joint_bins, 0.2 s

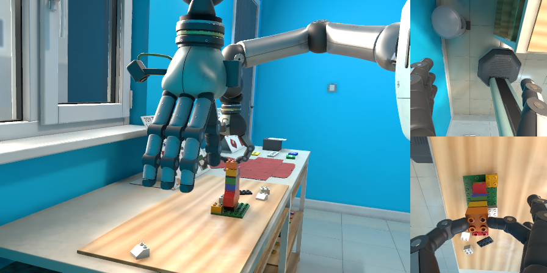R joints 110 47 -122 95 -75 13 130, 533 -336 163, -6 -3 -100, 99 8 -6, 24, tips 0 -23 130, 23 78 145, 0 19 131, -23 78 145. L joints 138 58 -126 133 -79 22 -111, 394 290 279, 0 0 -100, 0 -100 0, 126, tips 0 76 145, 23 -74 147, 0 -74 147, -23 -74 147. Torso joints 747. Base. Camera 214 725 373, 36 -93 -12, -93 -36 5

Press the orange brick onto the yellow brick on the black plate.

128 127 128 127 128 128 128 20 128 128 128 128 128 128 128 128 128 128 128 128 128 128 128 128 128 128 128 255 128 128 128 128 128 128 128 128 128 128 128 128 128 128 128 128
